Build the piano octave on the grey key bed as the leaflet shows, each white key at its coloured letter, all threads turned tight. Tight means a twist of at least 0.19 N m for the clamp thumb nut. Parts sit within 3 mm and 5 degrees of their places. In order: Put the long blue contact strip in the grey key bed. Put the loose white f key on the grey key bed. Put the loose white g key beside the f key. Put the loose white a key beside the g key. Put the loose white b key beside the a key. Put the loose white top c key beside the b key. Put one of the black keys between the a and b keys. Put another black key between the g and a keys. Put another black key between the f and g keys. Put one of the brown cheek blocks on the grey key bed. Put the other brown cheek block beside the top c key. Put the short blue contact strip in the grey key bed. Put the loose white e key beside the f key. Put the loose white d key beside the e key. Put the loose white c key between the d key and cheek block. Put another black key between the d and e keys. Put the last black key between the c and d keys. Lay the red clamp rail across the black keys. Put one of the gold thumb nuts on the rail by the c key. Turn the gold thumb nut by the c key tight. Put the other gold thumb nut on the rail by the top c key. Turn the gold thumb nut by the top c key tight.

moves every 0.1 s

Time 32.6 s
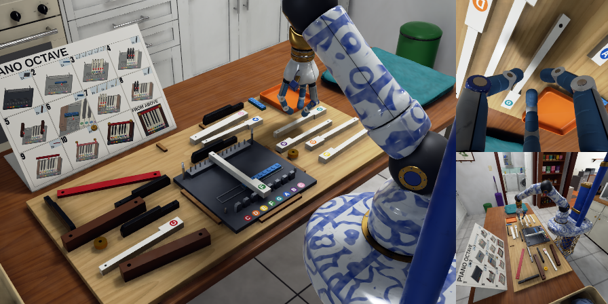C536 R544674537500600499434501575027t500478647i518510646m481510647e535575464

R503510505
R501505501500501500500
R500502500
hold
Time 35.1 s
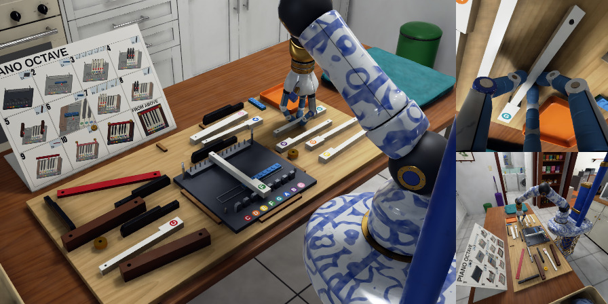C536 R544682538500600500435500576013t500484647i511508646m488508646e534579467

hold
R500499500
R500495500
R500490499500501500500i497493497m503494497
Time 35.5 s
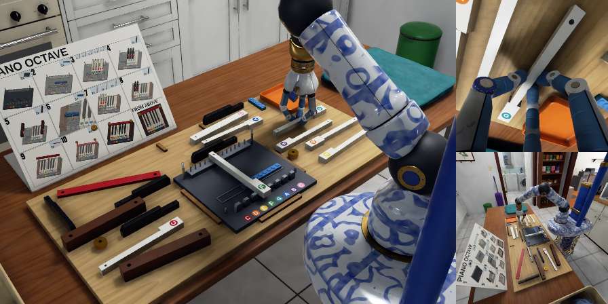C536 R544681538500600500435500576013t500484647i511508645m489508646e534579467

R498482495500504500500
R494475489500507501500
R488471479499515501500i494495497m505496497e496486474
R482472470498523500500
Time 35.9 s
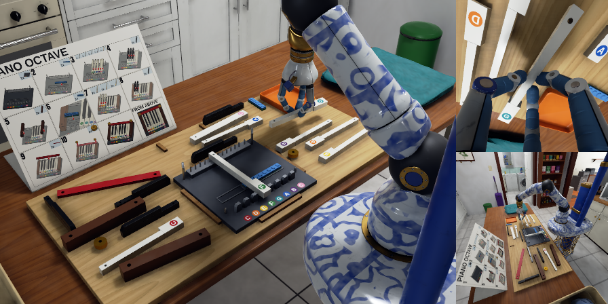C536 R541671533499600500445499584013t500484647i511507645m489508645e534573459

R475476459498531499500
R472482451497536500500e490489452
R470488447497539500500e489494450
R469493446497541499500e489498450
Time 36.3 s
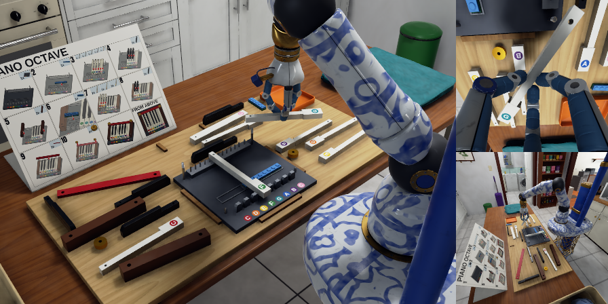C536 R531663516499600499487501599012t500484647i510508645m490508645e529568439

R468496446497541499500e490502450
R468499446496540499500e490507451
R471504450496537499500
R474508456497533499500
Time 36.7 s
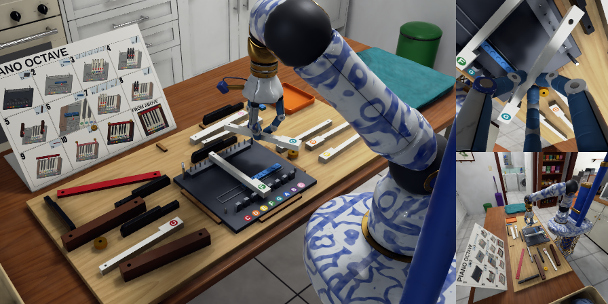C536 R516662493498600496546504589012t500484647i510508645m490508645e524570418

R480512466498526499500
R486516476498518499500
R492515487498510500500
R497512495499504500500
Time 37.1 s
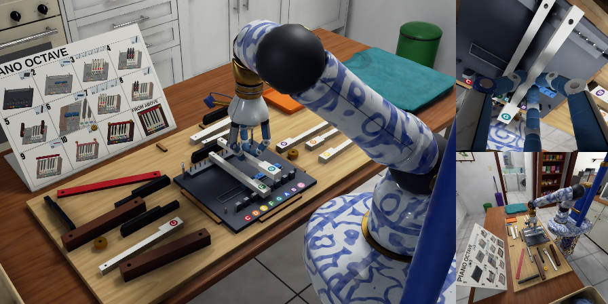C536 R508668479498600494574506567012t500484647i510508645m490508645e521575409

R500506499
R500502499500500500500
R500500500
hold
hold
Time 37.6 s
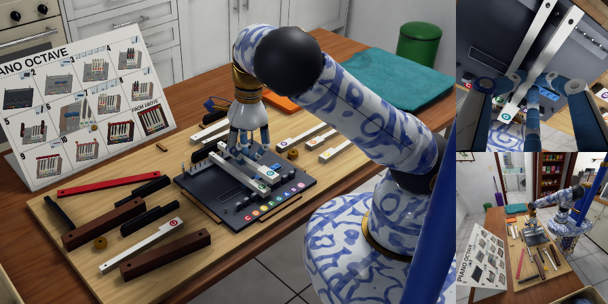C536 R507670479498600494575506566012t500484647i510508645m490508645e520576409

hold
R500501500500500501500e499501500
R501502501499500504500e500499504
R501503502498500504500
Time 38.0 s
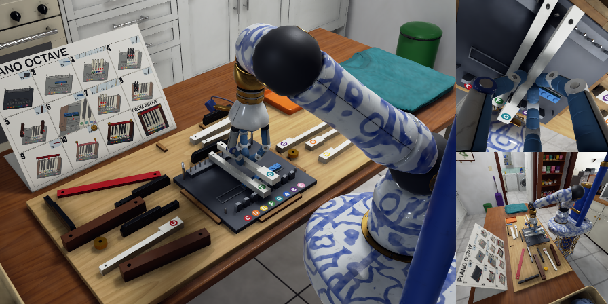C536 R507671479494600493575509566012t500484647i510508645m490508645e520576409

R501505501499500502500
R500504500
R499502500
hold
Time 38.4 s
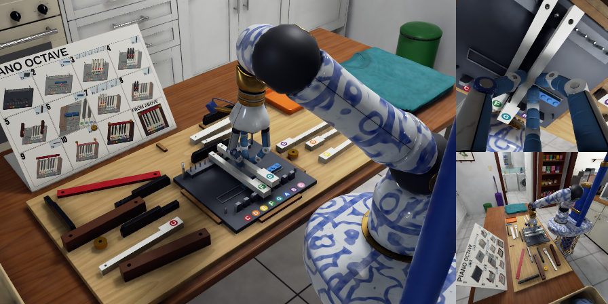C536 R507672480493600493575510566012t500484647i510508645m490508645e520576411

R500500499
R501500499
R502500500
R501501501
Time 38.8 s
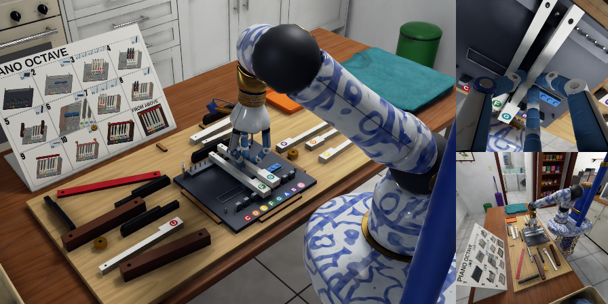C536 R508672479493600493575510566012t500484647i509508645m490508645e520576411

R500502501
R499503500
R500504500
R500504500
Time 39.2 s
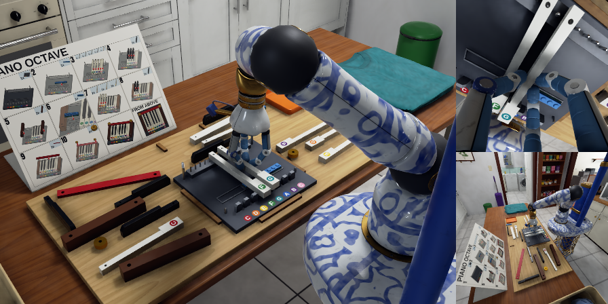C536 R508674479494600493575510566012t500484647i509508645m490508645e519576411

R500503500
R500502500
hold
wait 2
Rt500507496i497496497m503496498
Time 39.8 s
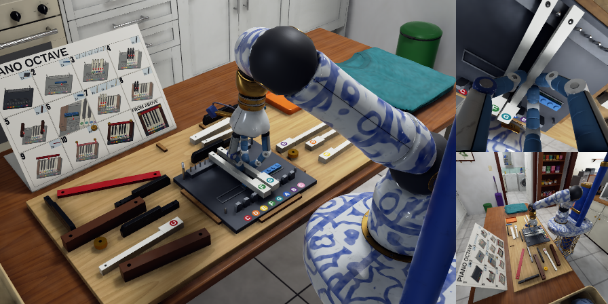C536 R508675479494600493575510566012t500484647i509508645m490508645e519577411

Rt500503498i501498499m499498500
Rt500498499i506501501m494501501
Rt500496500i508502502m492502502
Rt500496500i508502502m492502502
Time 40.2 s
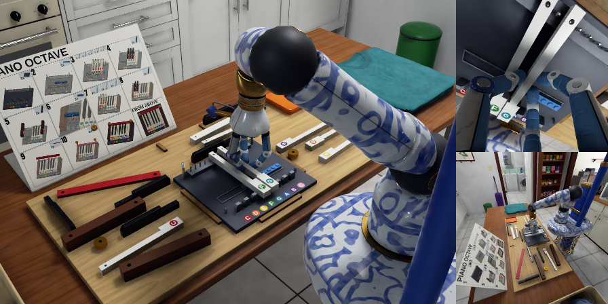C536 R508675479494600493575510566018t500482647i513509646m486509646e519577411

Ri507502501m494502501
Rt500497500i503501500m498501500
Ri501500500
R500499500t500497501i499500500m501500500
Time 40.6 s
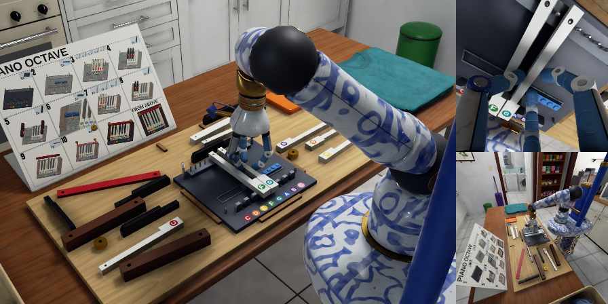C536 R508675479494600493575510566026t500481646i519511647m481510646e519577411

R500498500t500497501
hold
hold
hold
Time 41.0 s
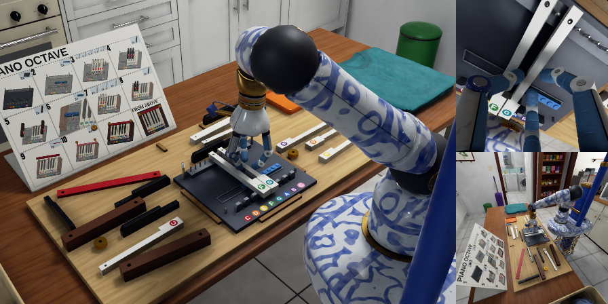C536 R508674479493600493575510566025t500480646i518511647m482510647e519576411

R500494502500499500500
R500488504500497500500t500498501
R498486511501490500500t500500501
R495485518502483501500t500501500i501500500m499500500
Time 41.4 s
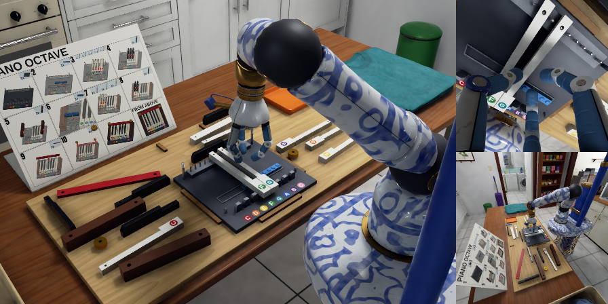C536 R507669483494600493567509574026t500478647i518511647m482510647e521575413

R493487528503474501500e499498521
R492490536504466501500e496501529
R489495541504461500500e496503535
R488498545504458500500e496506539
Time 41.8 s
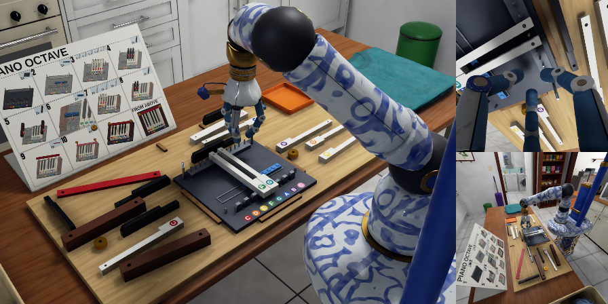C536 R503666499497600495520505598027t500479647i519511647m481510647e520575425

R489501547504457501500e496509540
R489503545504458501500e496511539
R490507541504461500500e497513536
R490511537503465500500e497515533
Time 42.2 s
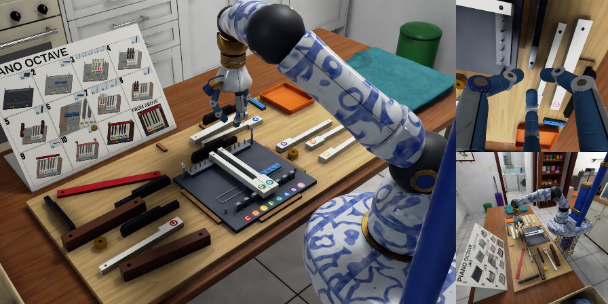C536 R499668519500600498459502591027t500479647i519511647m481510647e519580443

R493515528502474500500
R495517519502482500500
R497516510501490501500
R499512504501496501500
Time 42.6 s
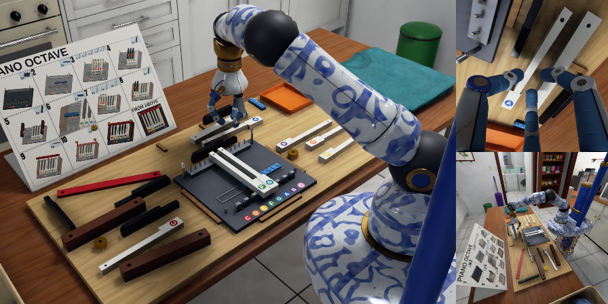C536 R498675526500600499438501579027t500479647i519511647m481510647e518586452

R500506501
hold
R500500500500500500500
hold
R500501500
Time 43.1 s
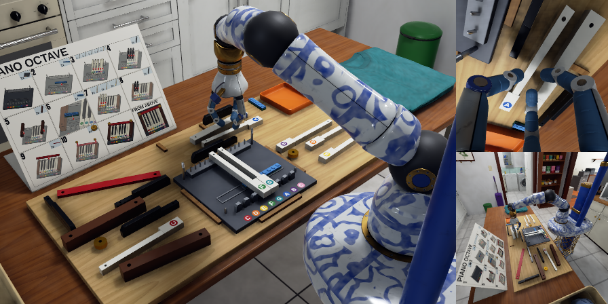C536 R498676526500600500438500578027t500479647i519511647m481510647e518586452

R500505500
R500509500
R500511500
R500510500
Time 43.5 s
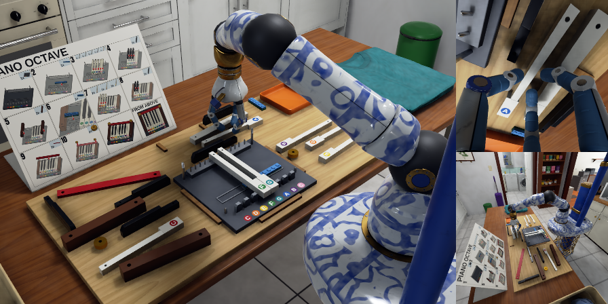C536 R498680526500600499438500579027t500479647i519511647m481510647e517588453

R500507500
R500504500
hold
hold
Rt500503500i497499500m503499500
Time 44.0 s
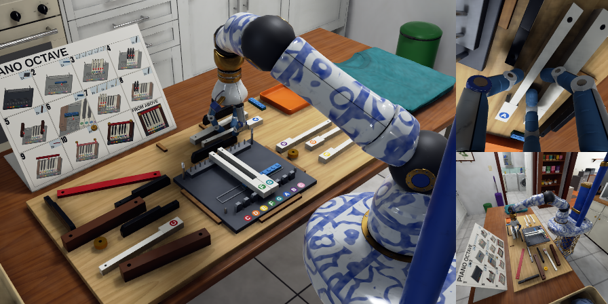C536 R498682526500600500438500579027t500479647i519511647m481510647e517589454

Rt500505500i495498500m505498500
Rt500505500
Rt500506500i495497500m505497500
Rt500501500i495497500m505497500
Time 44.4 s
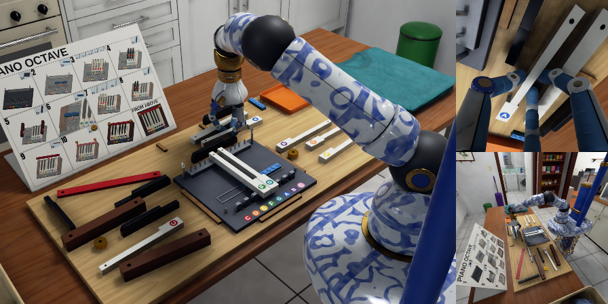C536 R498682526500600500438500579019t500483647i515509647m485509647e517589454

Rt500503499i498498499m502498499
Rt500506497i495496497m505496497
Rt500509496i493495495m507495495
hold
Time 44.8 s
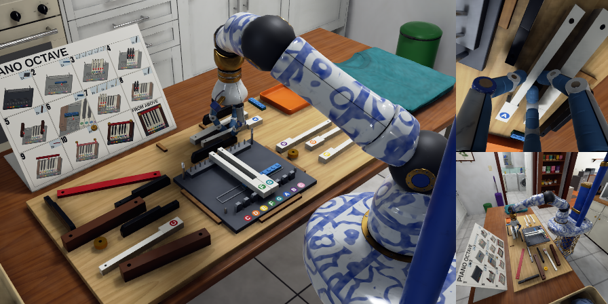C536 R498682526500600500438500579015t500483647i513508647m487508647e517589454

Rt500509496i494494496m506494496
Ri497494498m503494498
hold
hold
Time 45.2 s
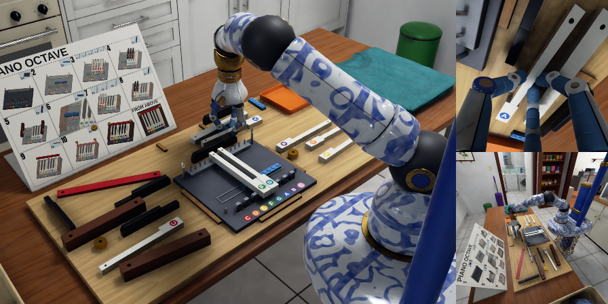C536 R498682526500600500438500579011t500484647i510508645m490508645e517589454

R501496500
R501490499i499494498m502494498
R501483497500503500500
R502477494500506500500e502491489
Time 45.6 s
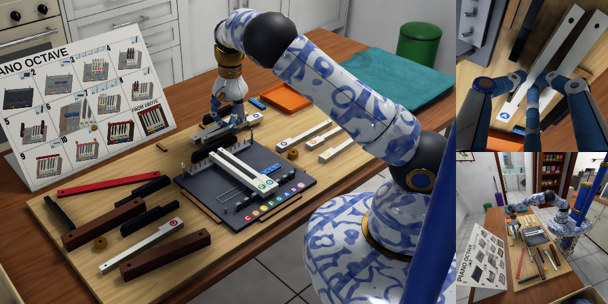C536 R498679526500600500439500579012t500484647i510508645m490508645e518586452

R505473487499513500500i495495497m505495497
R508471479499521500500
R511475472498529500500
R514480465497535500500
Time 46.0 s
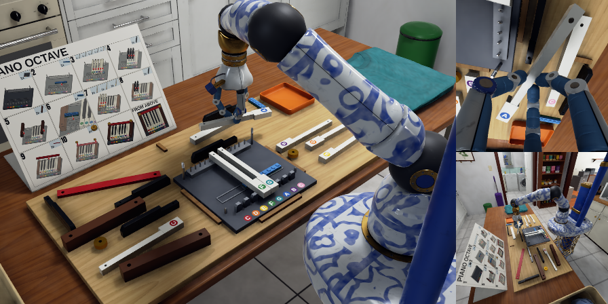C536 R501666517499600499467501594011t500484647i509508645m491508645e520579442

R515487462497539500500e505486464
R515492460497541499500e503491462
R515496460497541499500e503493464
R516499461496541499500e504495465
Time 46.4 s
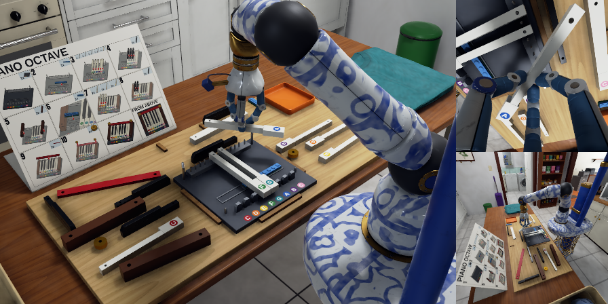C536 R506662502497600497519504598011t500484647i509508645m491508645e522573426

R515504464496538498500e502499469
R512509469497533498500e500503473
R509513476497525498500e497506481
R507516484498517499500e495507489
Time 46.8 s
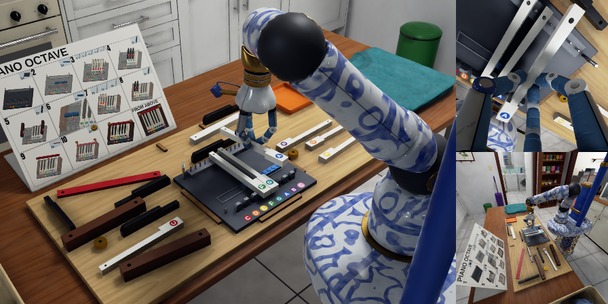C536 R512665486496600494569507572011t500484647i509508645m491508645e522573414

R503515492499509499500
R501512496
R501506499499501500500
hold
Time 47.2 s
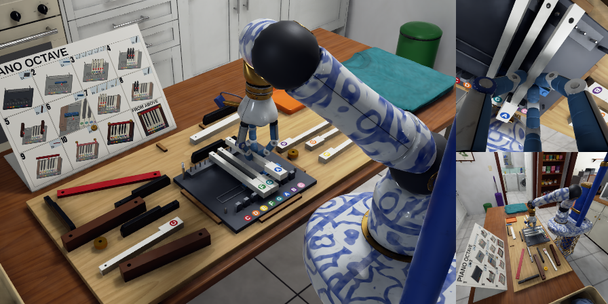C536 R513670483496600494575507565011t500484647i509508645m491508645e520575413

R500500500
hold
hold
R500501501501500499500
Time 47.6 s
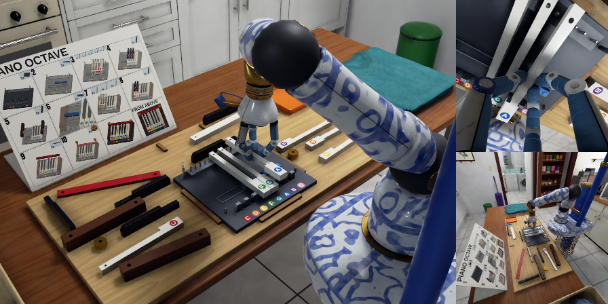C536 R513670483496600493575508565011t500484647i509508645m491508645e520575413

R500502501
R500504500501500499500
R500505500
hold
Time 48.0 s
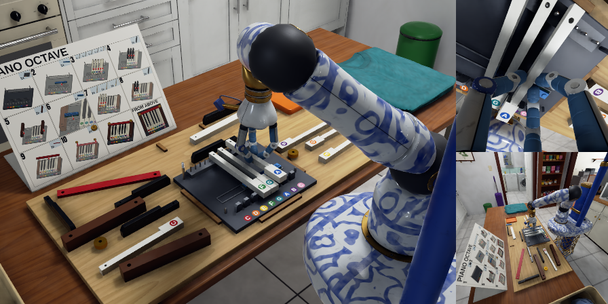C536 R513672484497600495575506565011t500484647i509508645m491508645e519576413

R500501501
R500500500
R500500499
R501500499
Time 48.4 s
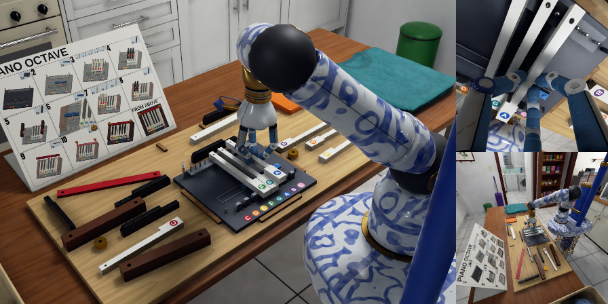C536 R513672483497600495575506565011t500484647i509508645m491508645e519577413

R502501501
R501502501
R499504500
R499505500
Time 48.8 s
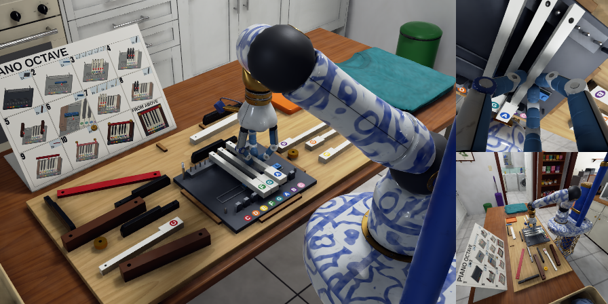C536 R513674484497600495575506565011t500484647i509508645m491508645e519577413

R500504500
R500502500
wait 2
Rt500506497i497496498m503496498
Rt500502499i499499499m501499499
Rt500499500i501500500m499500500
Rt500499500i501501500m499501500
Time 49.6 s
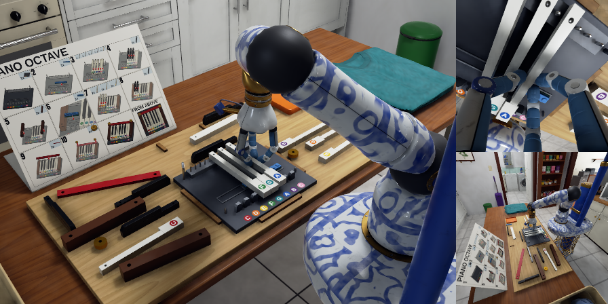C536 R513675484497600495575506565013t500483647i510508645m490508645e518577414

Rt500498500i502501500m498501500
Rt500498500i503501500m497501500
Rt500496500i504501500m496501500
Rt500496500i503501500m497501500
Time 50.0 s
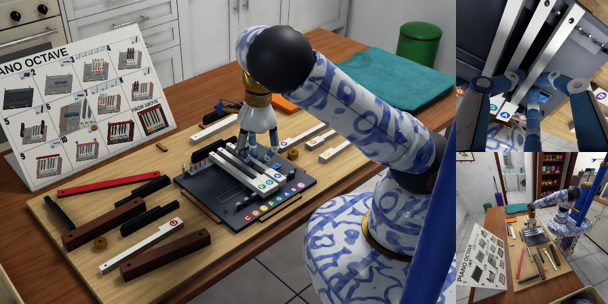C536 R513675484497600495575506565017t500482647i512510645m488510645e518577414

Rt500495500
hold
Rt500495501
hold
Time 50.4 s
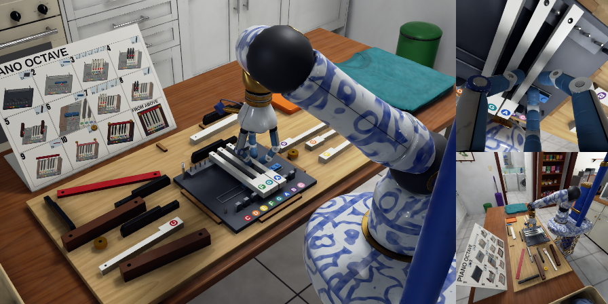C536 R513675484497600495575506565020t500480646i514510645m486510645e518577414

R500499500t500495502
hold
R500499500t500495502
Rt500495502
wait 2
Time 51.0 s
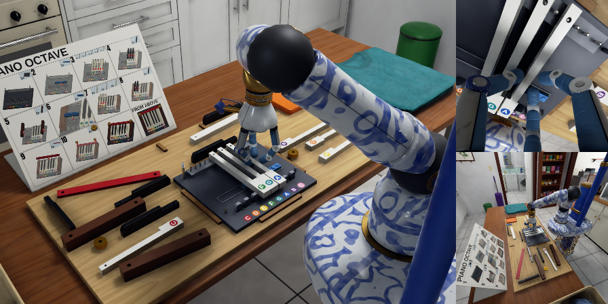C536 R513674484497600495576506565021t500479647i514510645m486510645e518577414

R501495501500497500500
R504490504501494500500t500496502
R509490511501488500500t500499501
R515491518501481501500t500502499i503501501m497501501e506492516
